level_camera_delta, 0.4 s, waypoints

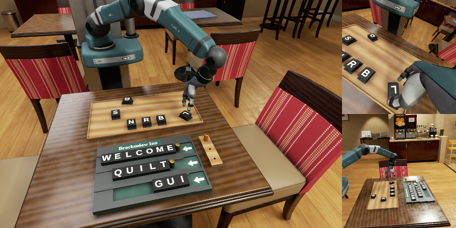R 71 507 695, -22 90 -39, -24 33 91, 32, tips 15 14 124, 15 79 125, 6 43 74. Camera 1328, 1 62 78, 100 -1 0

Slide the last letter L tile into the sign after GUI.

R501504500535457504501t500500500i500500500m500500499
